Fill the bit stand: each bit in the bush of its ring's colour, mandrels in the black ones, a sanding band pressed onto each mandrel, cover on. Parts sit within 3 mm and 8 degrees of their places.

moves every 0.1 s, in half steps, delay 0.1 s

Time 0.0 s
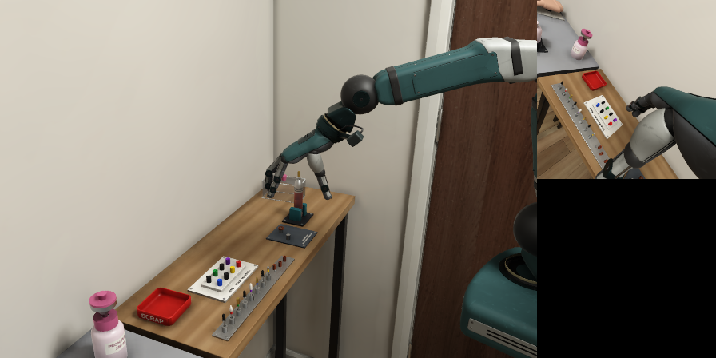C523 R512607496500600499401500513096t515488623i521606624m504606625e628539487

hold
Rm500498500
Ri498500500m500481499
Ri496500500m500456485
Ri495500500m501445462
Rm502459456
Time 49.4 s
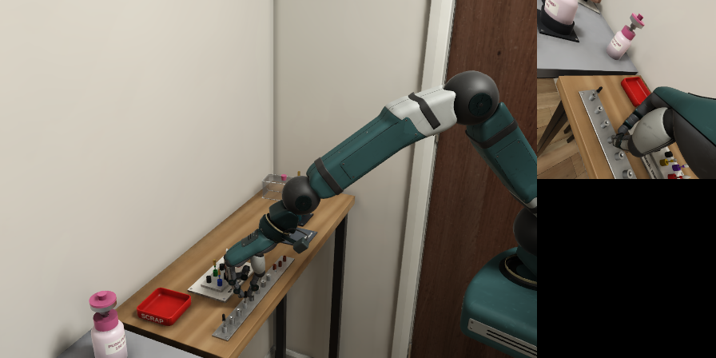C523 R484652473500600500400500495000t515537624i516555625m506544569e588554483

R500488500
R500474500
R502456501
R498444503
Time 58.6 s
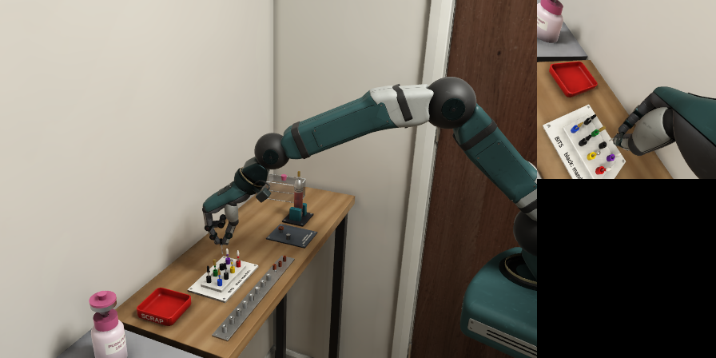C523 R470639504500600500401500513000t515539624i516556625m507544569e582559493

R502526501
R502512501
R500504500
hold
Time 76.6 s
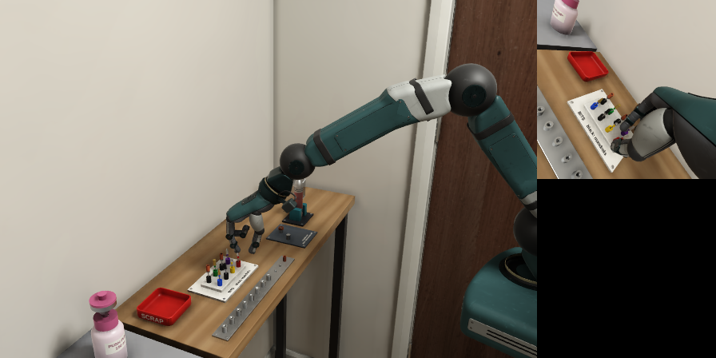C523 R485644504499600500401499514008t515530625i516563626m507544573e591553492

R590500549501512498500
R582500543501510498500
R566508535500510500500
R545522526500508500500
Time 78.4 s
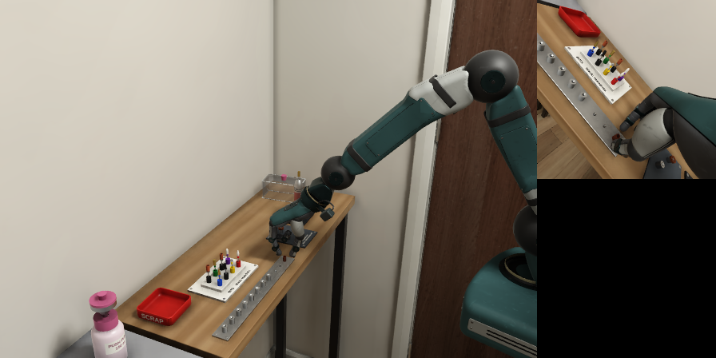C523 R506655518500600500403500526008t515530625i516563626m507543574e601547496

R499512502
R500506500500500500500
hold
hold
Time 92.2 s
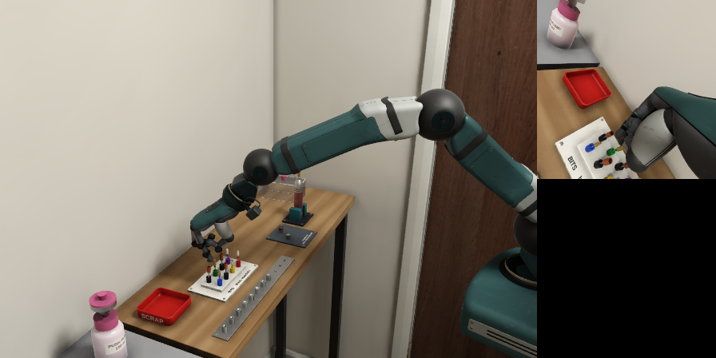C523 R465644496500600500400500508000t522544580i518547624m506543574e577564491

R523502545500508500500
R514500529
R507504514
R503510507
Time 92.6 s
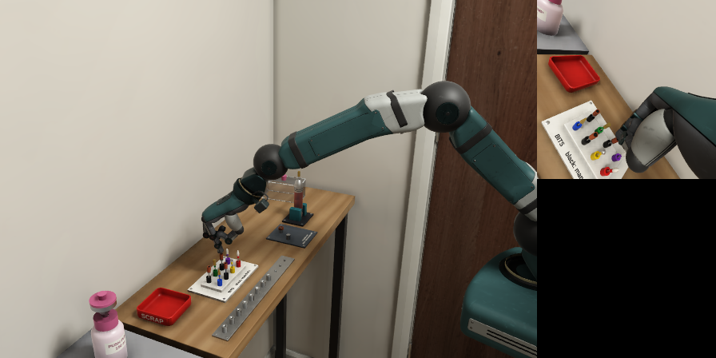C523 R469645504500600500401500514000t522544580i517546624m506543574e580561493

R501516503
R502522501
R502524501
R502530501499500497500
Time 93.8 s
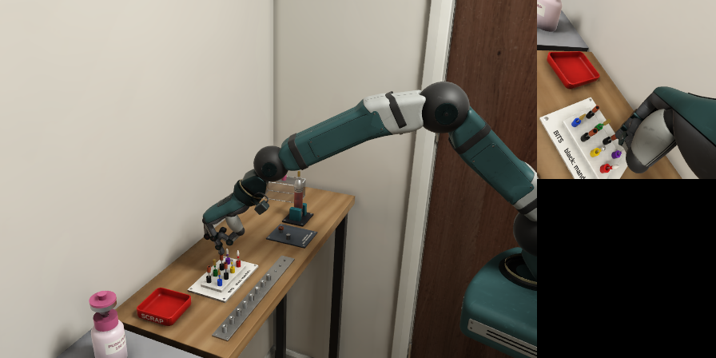C523 R469646505500600500401500514000t522544580i518547624m506543574e580561494

R541492535500506500500i500499500
R553494546500510500500
R558494549500510500500
R563494550500510500500
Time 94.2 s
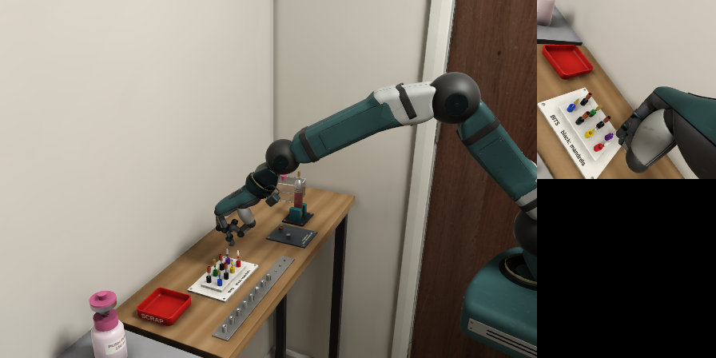C523 R477644512500600500402500518000t522544580i517548625m506543574e586556495

R558496547500510500500
R552496545500510500500
R542496538499508497500
R533498530499506497500
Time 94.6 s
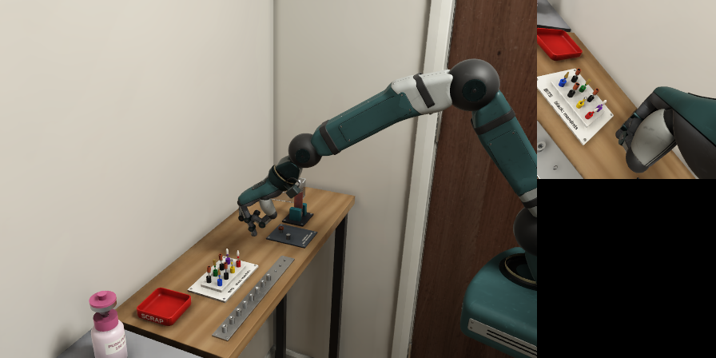C523 R489642521499600500403499526000t522544580i517547624m506543574e595551497

R521500519500504500500
R510500510500502500500
hold
hold
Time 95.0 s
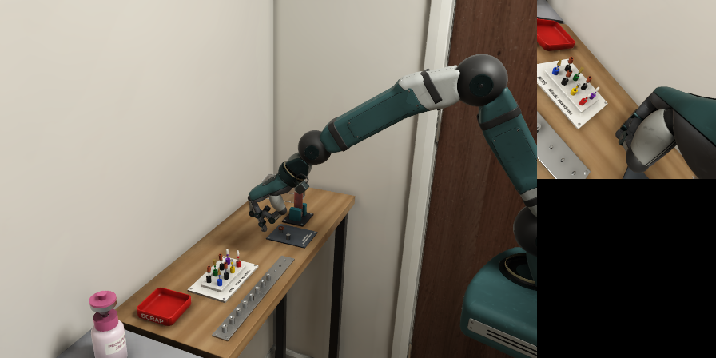C523 R494642525500600500404500529000t522544580i517547624m506543574e598549498

hold
Rt499501502i499504501
Rt499498517i499512503
Rt497481538i497533504
Rt494458540i496552500
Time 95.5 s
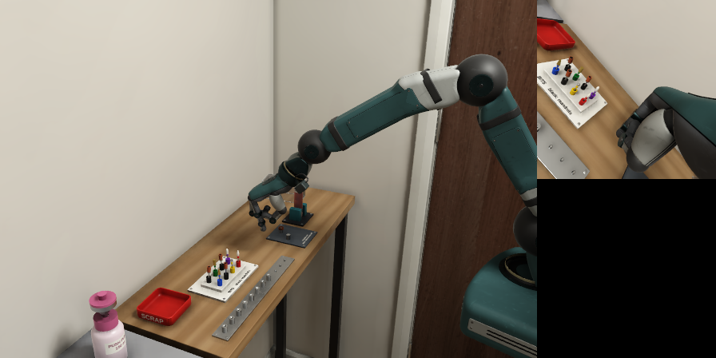C523 R494642525500600500404500529000t521544591i517552626m506543574e598549498

Rt495449524i499543498
Rt497461506
Rt500482499i502513496
Rt500494499
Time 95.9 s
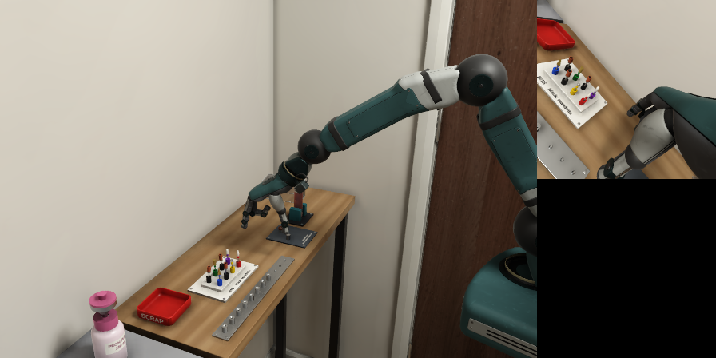C523 R494642525500600500404500529064t515492624i515599625m506543574e598549498

Rt500497499i500505499
hold
hold
hold
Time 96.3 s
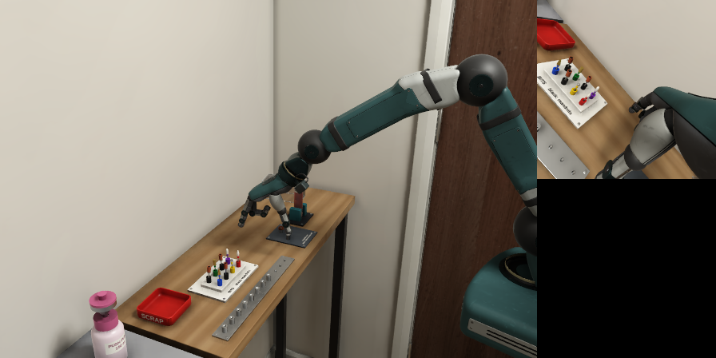C523 R494642525500600500404500529072t515488623i515606624m506543574e598549498

hold
R503490509500504500500t500517502i500488502
R504478522497508501500
R508464544496514502500t500515501i500485501
R511456563493520503500t500511500i500489500
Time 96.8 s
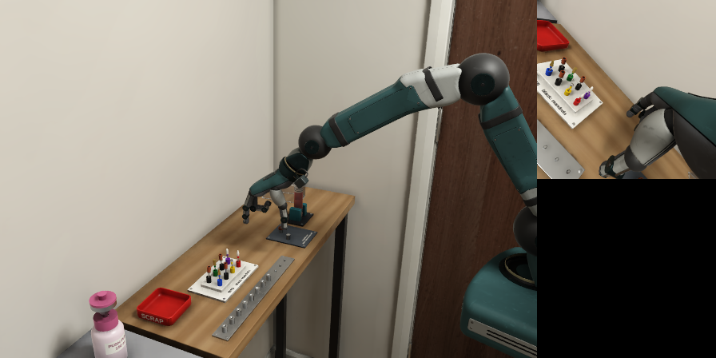C523 R494639528500600499405500532052t515502625i515594626m506543574e599549498

R514454575493524503500t500511500i500489500
R515456578493524503500t500513500i500489500
R515460581493524503500t500511500i500489500
R515462581494526505500t500509500i500488500
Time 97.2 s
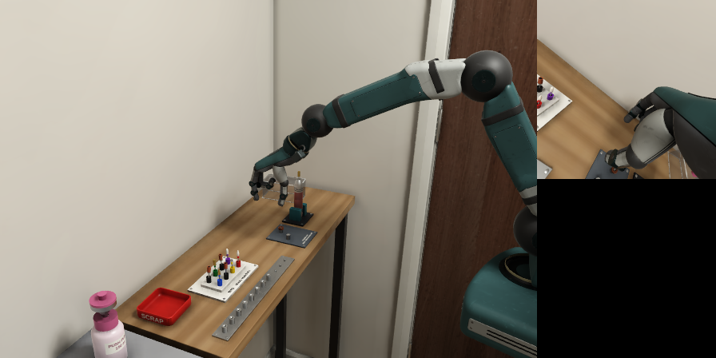C523 R497630543497600494412500548031t515516625i515580626m506543574e601548501

R516464583494526505500t500504500i500496500
R516466583494526505500t500507498i500491498m500500499
R516470583494524505500t500503500i500496500m501500500
R518474584494524505500t501507498i501491498m500500499
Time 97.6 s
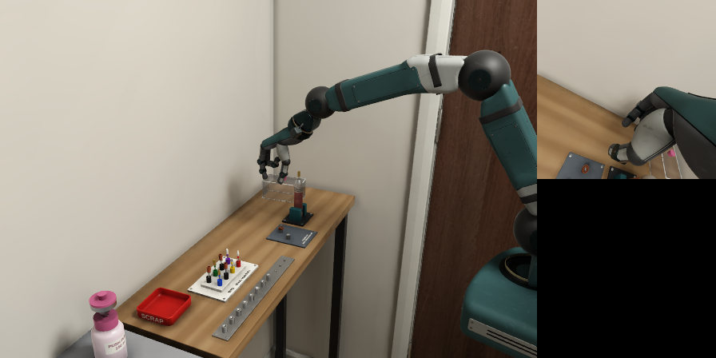C523 R499622559492599490423500564017t515524624i516569625m506543574e602549506

R518476587494524505500t501517495i502483495m500500497
R518478587494524505500t500502500i500497500m499500500
R518484587496524507500t500506499i500495499m500500499
R518490587496524507500t499490503i498510503m500500502
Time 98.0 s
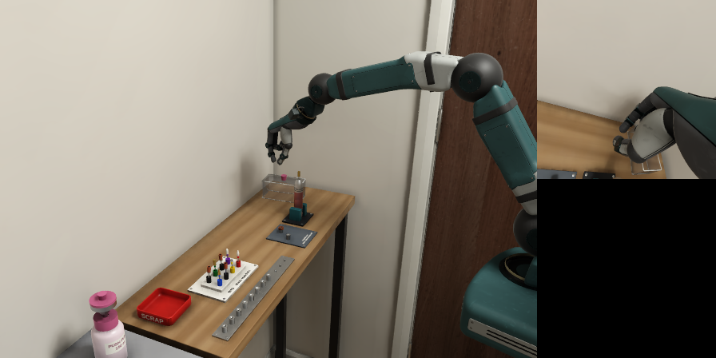C523 R502617577486598488435500576003t516533622i516560623m506543572e602551511

R520500588496524507500i499508502
R518508587496524509500
R518522584497522508500
R516536579497520508500t500499500
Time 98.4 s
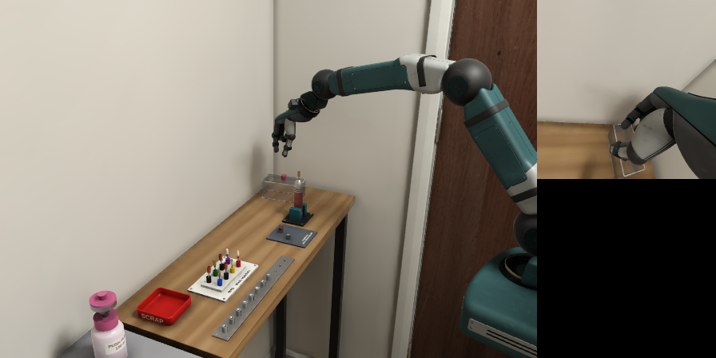C523 R505618595479597487450500586015t515526624i515567625m506543574e600555519

R514556565498516506500
R512568549499512504500
R507568532499508504500
R506564519
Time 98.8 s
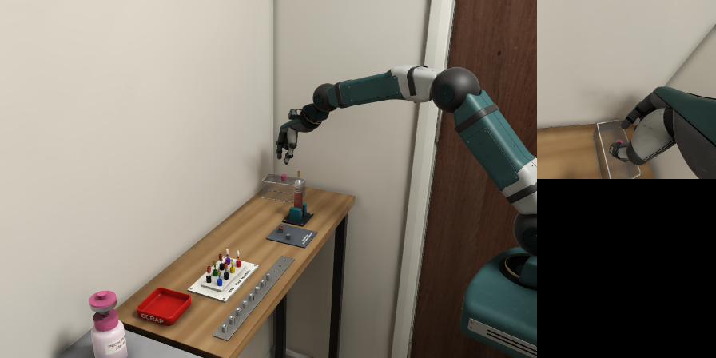C523 R507630607474596488459500591015t515525624i515568626m506543574e597561526

R504550508500502500500
R502532504
R502516501
hold
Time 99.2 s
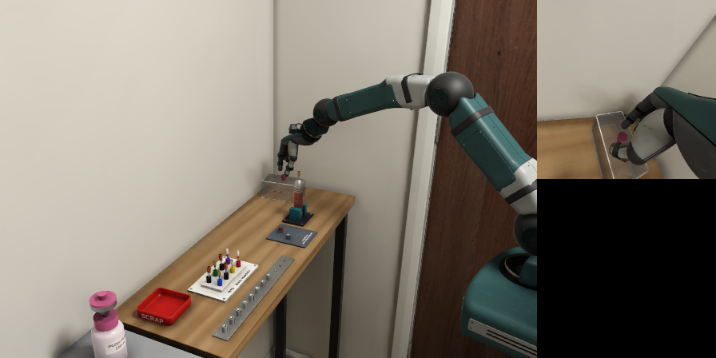C523 R508639609473596488461500592015t515525624i515568626m506543574e595564529

hold
hold
R501504513500502500500
R501512523499504502500
R501520520
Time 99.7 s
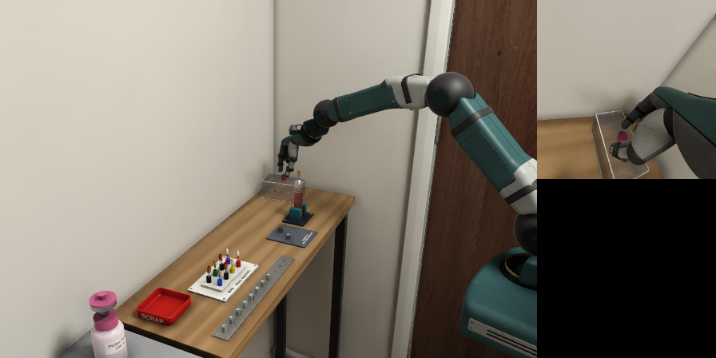C523 R508639609473596489461500592015t515525624i515568626m506543574e595564530

R502524511t500501500i499499500
R502520504t500503500i500497500m500500499
R502516501500500500500t500501500i500499500m500500501
Rt500501500m500500501
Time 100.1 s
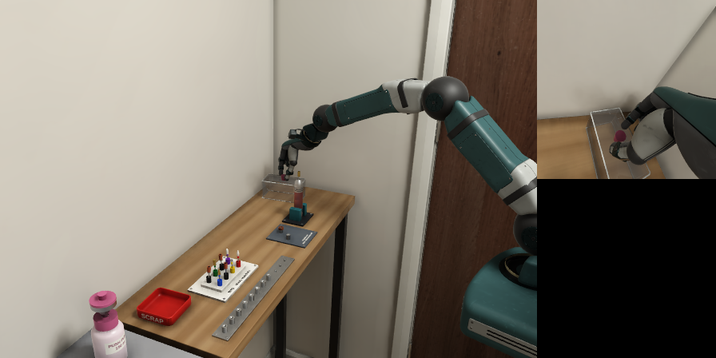C523 R508644612473596489462500593014t515526624i515567626m506543574e594567532

R500504500
Rt500504500i500494500
Ri500495500
Rt500505500i500494500
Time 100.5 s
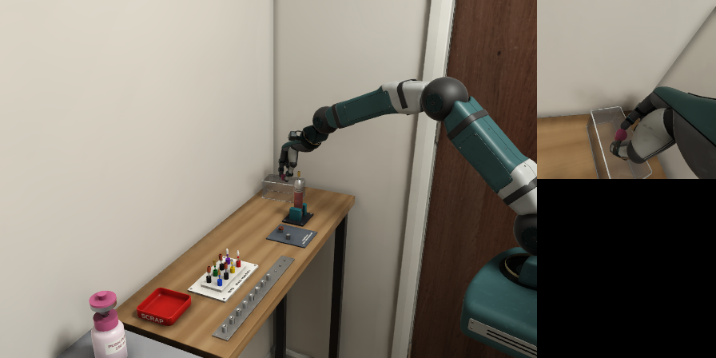C523 R508645612473596489462500593010t515529624i515564626m506543575e594567532

Rt500504500
Rt500501499i500497499
Rt500502499i500497499m500500498
Rt500503499i501496499m500500497
hold
Rm500500498
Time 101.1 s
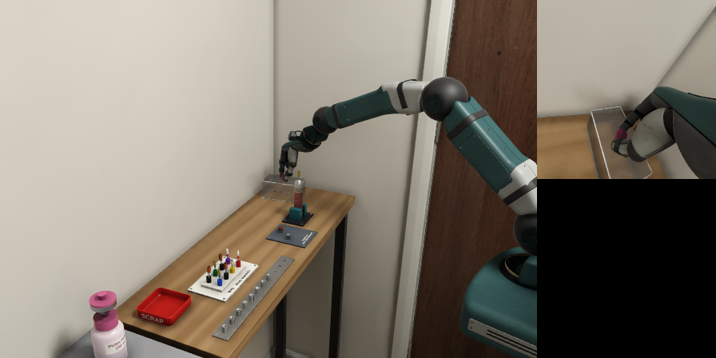C523 R508645612473596489462500593005t516531624i516560625m506543572e594567532

hold
R500498500
R500484500
R499464497
R499432494501498498500
R497408491501496498500
